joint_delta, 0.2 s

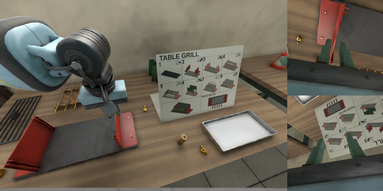R joints 150 75 -75 117 98 -104 43, 440 -384 313, 47 1 -88, -1 100 1, 50. L joints 133 33 -85 122 -77 94 -76, 398 103 140, 2 0 -100, -25 97 0, 20. Torso joints 343. Base. Head 0 47. Camera 215 0 424, 69 0 -73, 0 -100 0

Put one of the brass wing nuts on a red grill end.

L519496520485530520495500 B500500500 E499499
